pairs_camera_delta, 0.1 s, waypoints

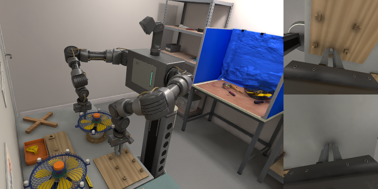R -410 169 1313, -11 90 42, 82 -16 54, 14. L -130 320 1044, -11 90 42, -82 16 -55, 14. Base. Camera 768, 11 -90 -42

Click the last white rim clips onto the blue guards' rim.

R: position x=+2 y=-17 z=-8 rotation rx=-0.2 ry=+0.2 rz=+0.2 grip=-14 | L: position x=+2 y=-16 z=-7 rotation rx=-0.1 ry=+0.5 rz=+0.3 grip=-14 | base forward=+0 left=+0 turn_left=+0.0
